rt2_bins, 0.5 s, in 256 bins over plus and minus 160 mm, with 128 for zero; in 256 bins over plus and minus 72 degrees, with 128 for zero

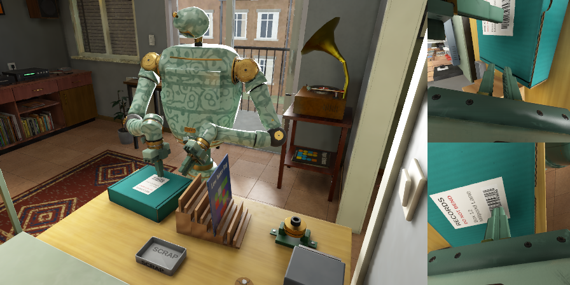R 406 -16 91, 3 11 -99, -98 20 0, 0. L 384 79 109, 78 -26 -56, -48 32 -82, 16. Base. Camera 1243 522 662, -86 -31 -40, -35 94 1

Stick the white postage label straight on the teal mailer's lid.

0 121 93 181 128 128 129 138 144 124 162 128 128 127 139 128 128 128
